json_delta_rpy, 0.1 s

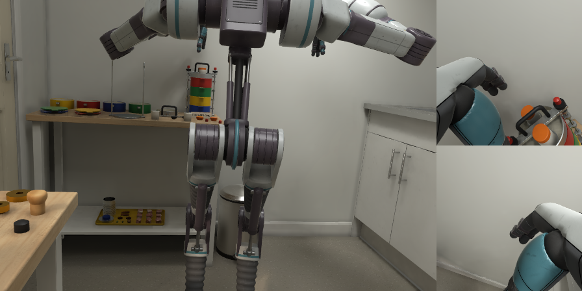R 650 -429 1158, 0 0 -100, 100 0 0, 119, tips 21 -14 152, 30 130 154, 6 130 155. L 776 170 1144, 19 3 -98, -98 4 -19, 119, tips 21 22 147, 30 -135 150, 6 -136 151. Base. Camera -1186 60 1023, 98 -1 -20, 0 -100 7

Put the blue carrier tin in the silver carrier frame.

{"left": {"position": {"x": -1.4, "y": 18.5, "z": -10.6}, "rotation": {"roll": -0.1, "pitch": 0.5, "yaw": -2.1}, "grip": 0.95, "thumb": {"thumb_x": 0.0, "thumb_y": -9.5, "thumb_z": 1.9}, "index": {"index_x": 0.0, "index_y": 6.4, "index_z": 1.6}, "middle": {"middle_x": 0.0, "middle_y": 4.0, "middle_z": 1.1}}}
